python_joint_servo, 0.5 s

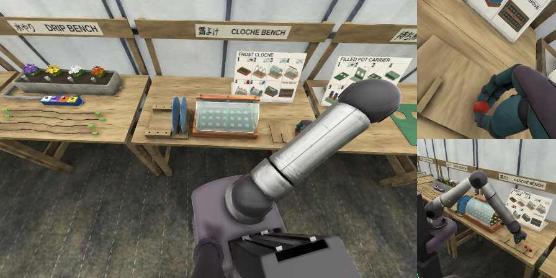R joints 67 55 -2 88 70 33 -113, 360 -476 47, 0 0 -100, 97 -26 0, 13, tips 15 32 124, 23 61 125, 6 60 125, -10 41 58, -22 41 53. Torso joints 738. Base. Camera 7 136 787, 50 -11 -86, -21 -98 0
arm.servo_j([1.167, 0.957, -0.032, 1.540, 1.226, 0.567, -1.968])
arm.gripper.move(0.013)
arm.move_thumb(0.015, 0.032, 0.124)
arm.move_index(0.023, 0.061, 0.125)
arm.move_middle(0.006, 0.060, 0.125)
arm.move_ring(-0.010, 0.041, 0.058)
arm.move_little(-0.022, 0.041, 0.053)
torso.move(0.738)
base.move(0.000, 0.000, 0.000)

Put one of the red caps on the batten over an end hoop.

arm.servo_j([0.977, 0.623, -0.070, 1.804, 1.184, 0.517, -1.771])
arm.gripper.move(0.000)
arm.move_thumb(0.015, 0.040, 0.122)
arm.move_index(0.023, 0.059, 0.124)
arm.move_middle(0.006, 0.056, 0.124)
arm.move_ring(-0.010, 0.043, 0.057)
arm.move_little(-0.021, 0.041, 0.052)
